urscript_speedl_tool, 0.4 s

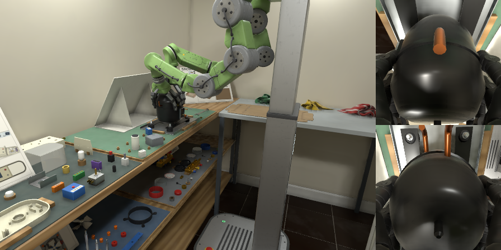R -80 286 1369, 1 100 0, 91 -1 -42, 102, tips 21 -59 149, 18 59 148, -18 70 146, -18 -70 146. L -105 296 1316, 20 89 41, -91 0 42, 101, tips 21 58 149, 18 -59 149, -18 -69 148, -18 69 147. Base. Camera 1248, 1 29 96, 100 -2 0

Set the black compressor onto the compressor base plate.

speedl(in_tool([0.018, 0.005, 0.003, 0.00, 0.00, 0.00]), a=5) # right
rq_move(78) # right
set_thumb([0.000, 0.000, 0.000]) # right
set_index([0.000, 0.000, 0.000]) # right
set_middle([0.000, 0.000, 0.000]) # right
set_ring([0.000, 0.000, 0.000]) # right
speedl(in_tool([-0.014, -0.002, 0.011, 0.00, 0.00, 0.00]), a=5) # left
rq_move(79) # left
set_thumb([0.000, 0.000, 0.000]) # left
set_index([0.000, 0.000, 0.000]) # left
set_middle([0.000, 0.000, 0.000]) # left
set_ring([0.000, 0.000, 0.000]) # left
set_base([0.000, 0.000, 0.002])
